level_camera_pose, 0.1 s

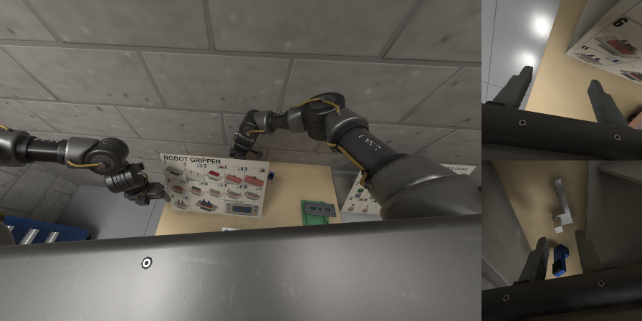R -29 716 408, -24 97 0, 1 0 -100, 36. L -334 643 198, 0 100 0, 100 0 6, 76. Base. Camera 793, 0 86 51, 100 0 0
R493679352476597500501500400036 L417661299500600500600500506076 B500500500

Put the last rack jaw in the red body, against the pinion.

R493679352479598500503500400026
